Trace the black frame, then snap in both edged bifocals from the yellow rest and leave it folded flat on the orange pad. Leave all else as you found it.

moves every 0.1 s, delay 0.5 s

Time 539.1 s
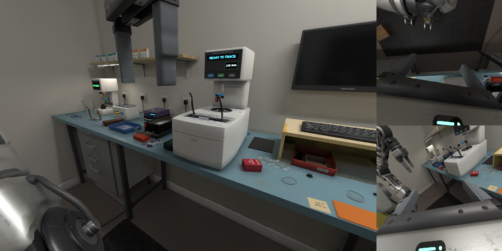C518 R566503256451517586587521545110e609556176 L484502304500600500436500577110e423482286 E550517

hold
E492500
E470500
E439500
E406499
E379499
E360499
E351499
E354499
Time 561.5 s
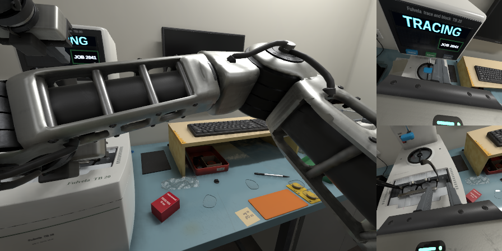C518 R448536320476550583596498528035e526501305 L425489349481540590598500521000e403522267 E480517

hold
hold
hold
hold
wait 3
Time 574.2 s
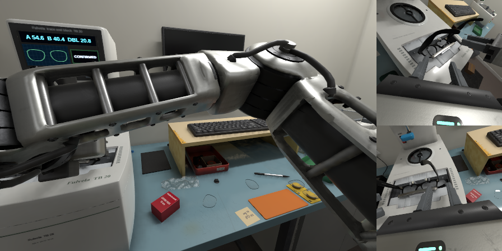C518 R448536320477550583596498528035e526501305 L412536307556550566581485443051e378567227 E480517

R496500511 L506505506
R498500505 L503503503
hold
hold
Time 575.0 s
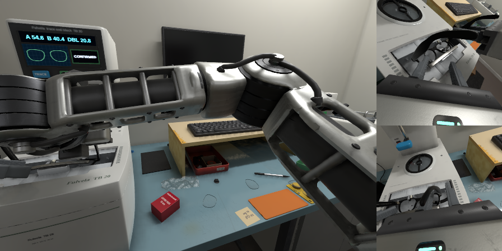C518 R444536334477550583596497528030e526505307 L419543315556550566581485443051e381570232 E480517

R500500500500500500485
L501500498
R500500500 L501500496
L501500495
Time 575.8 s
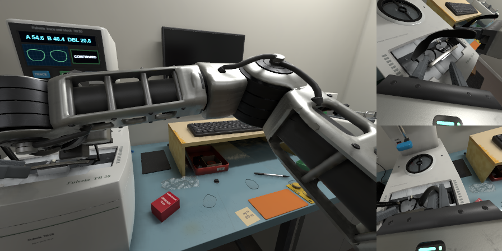C518 R444536334477550583596498528003e526505307 L420543314556550566581485443051e381570232 E480517

L502500497
hold
hold
hold
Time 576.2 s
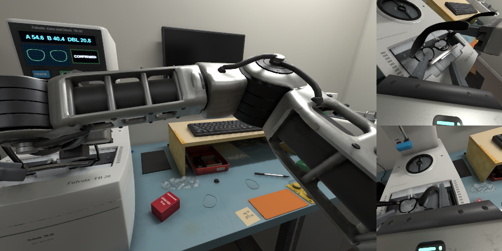C518 R444536334477550584596498528003e526505307 L420543312556550567581485443052e381571230 E480517

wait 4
R500496499
R500492499
R500490499
R501491500
R499490505
R497486508
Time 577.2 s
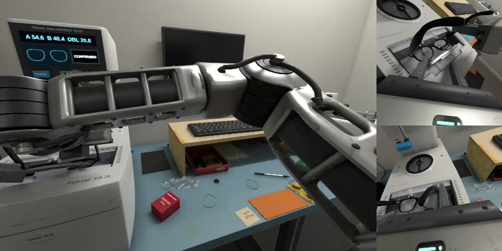C518 R444536334477550583596498528003e526505307 L420543312556550567581485443052e380571230 E480517

R498475506
R499467502
R500476500
hold
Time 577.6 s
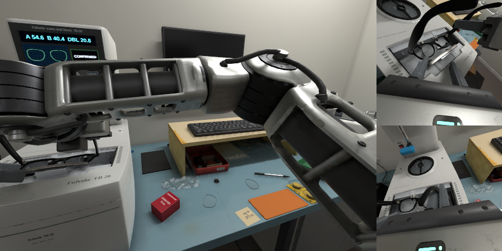C518 R444532334477550583596498528003e526503306 L420543312556550567581485443052e380571230 E480517

R501499500
hold
hold
hold
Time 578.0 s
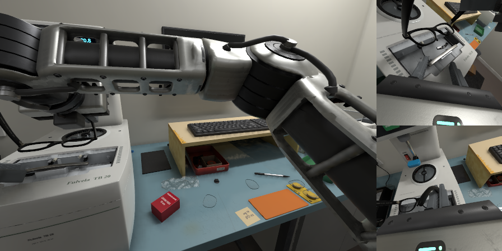C518 R443522337477550583596498528003e526501304 L420543312556550567581485444052e380571230 E480517

R527500504 L501500501
R554500508 L500500505
R567499510e565498512 L500499507
R565500509 L500499506
R565501508 L500499506500501500500
R566501509 L499498505
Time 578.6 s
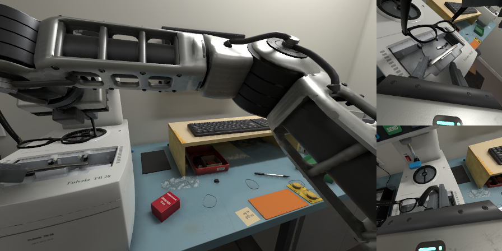C518 R443521337477550583596498528003e526500303 L420543312556550567581485443052e380571230 E480517

R565503509 L494492495
R564506509e564520488 L487486485e496495494
R563511508e564525483 L482483479
R563515507e561531478 L481484478499499501510
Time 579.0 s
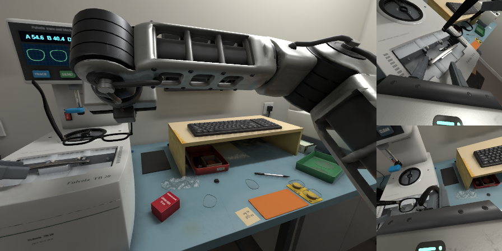C518 R468521341476550584596498528003e551500308 L419543315555550566581485444052e381570232 E480517

R563521507e559537472 L478487478498498505500
R562524507e555541466 L475489478497496509509
R562527507 L473490478496495510500
R561530506 L472492478496495510510
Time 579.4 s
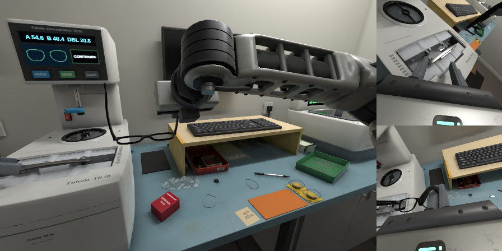C518 R496522344477550584596498528003e579507306 L416540313556550566581485443051e380569231 E480517

R561532506500500500500 L472492478496495510500
R562532506 L474492480496495509500e492476478
R562532506 L484495487497496506500
R561531506e512533443 L494498495
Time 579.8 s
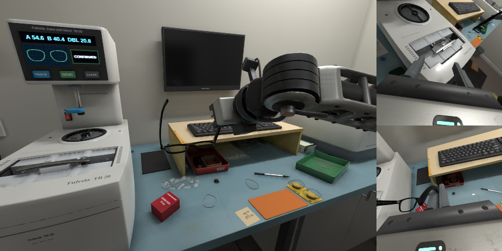C518 R523531347476550583596498528003e605523294 L407534303550555567584489446070e376563226 E480517

R560531507e505528450
R557532507e501522457
R547534506
R537534506
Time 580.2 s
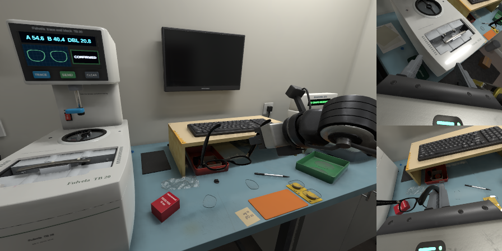C518 R549544350476550583596498528003e621542271 L395530294536566566588499453080e373554218 E480517

R529535507
R524532507
R514520504
Re499504499
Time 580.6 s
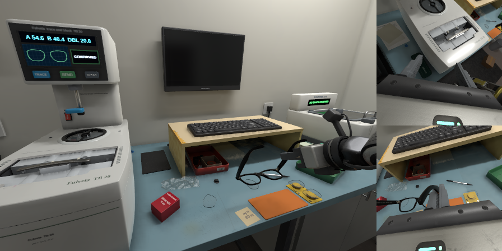C518 R575558353476550583596499528003e624554249 L393530293534567566589500455080e372553216 E480517

R500500500
hold
hold
hold
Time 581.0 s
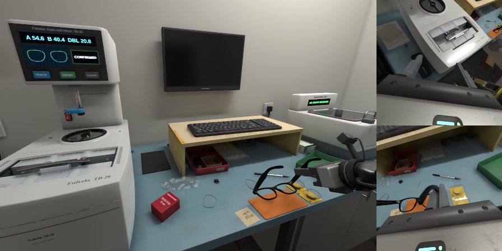C518 R588573355476550583596498528003e623556242 L393530293534567566589500455080e372553216 E480517

R499500501
hold
R499500501
hold
hold
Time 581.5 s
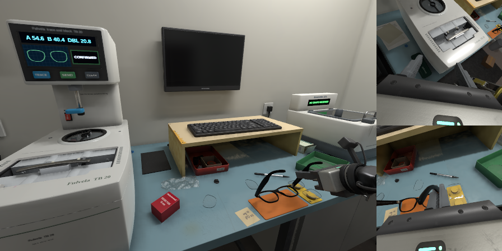C518 R590575356477550583596498528003e623557241 L393530293534567566589500455080e372553216 E480517

hold
R498510497
R496520494500499500500
R497519495
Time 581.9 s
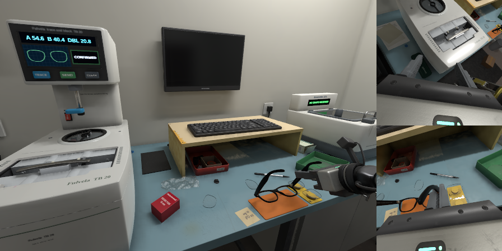C518 R589575356476550583596498528003e623557242 L393530293534567566589500455080e372553216 E480517

R498511498500499500527
hold
hold
hold
hold
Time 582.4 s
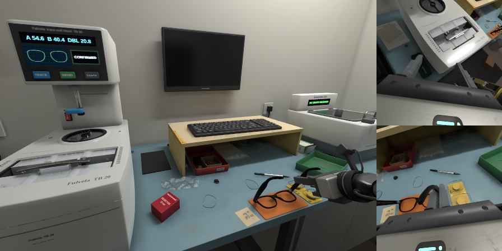C518 R588580355476550583596498529003e623557241 L393530293534567566589500455080e372553216 E480517

hold
R505500484500501500506
R512500469499502500510e493508466
R523499469496507500500
R533499480491513500500
R543500492486521500500
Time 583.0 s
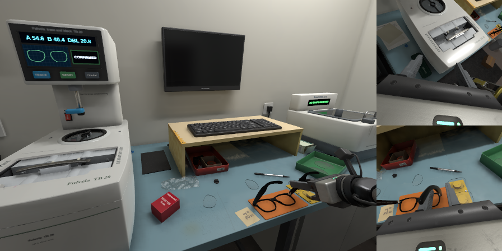C518 R588582354475550583596498529030e623557240 L393530293534567566589500455080e372553216 E480517

R549500500482526500500e507488518
R544501505481528502500e508487533
R533502507481529505503e508485539
R518503510483529508500e506484545
